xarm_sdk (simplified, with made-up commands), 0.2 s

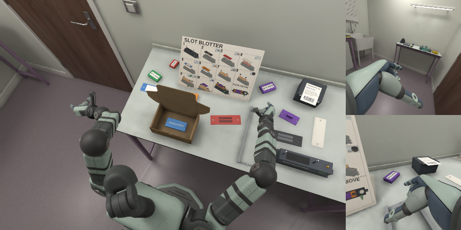R 724 -306 63, 50 53 -68, 73 -68 0, 60, tips 12 -11 103, 12 87 104, 5 36 62, -9 34 55. L 357 518 250, 60 64 -49, 73 -69 -1, 61, tips 13 11 103, 13 -89 104, 5 -37 63, -9 -33 56. Base. Camera 102 -189 1184, 34 25 -91, 39 -92 -11
right.set_servo_cartesian([723.7, -305.8, 63.1, -179.7, -46.9, 46.7])
right.set_gripper_position(632)
right.move_thumb(12.4, -10.8, 103.0)
right.move_index(12.3, 86.9, 104.5)
right.move_middle(5.2, 36.4, 62.3)
right.move_ring(-8.9, 34.2, 55.3)
left.set_servo_cartesian([357.2, 518.2, 249.9, -178.5, -60.6, 45.1])
left.set_gripper_position(642)
left.move_thumb(12.7, 10.6, 103.2)
left.move_index(13.1, -88.9, 103.9)
left.move_middle(5.2, -36.8, 62.7)
left.move_ring(-8.7, -33.4, 55.7)
base.move(0.0, 0.0, 0.0)

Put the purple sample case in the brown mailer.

right.set_servo_cartesian([724.0, -305.8, 63.2, -179.7, -46.9, 46.7])
right.set_gripper_position(630)
right.move_thumb(12.4, -9.9, 103.2)
right.move_index(12.4, 88.2, 103.8)
right.move_middle(5.3, 36.5, 61.8)
right.move_ring(-8.9, 34.1, 54.7)
left.set_servo_cartesian([357.4, 518.3, 249.8, -178.5, -60.6, 45.2])
left.move_thumb(12.6, 10.3, 103.3)
left.move_index(13.4, -89.0, 104.2)
left.move_middle(5.3, -36.8, 62.6)
left.move_ring(-8.7, -33.4, 55.6)
base.move(47.2, 7.0, -1.4)
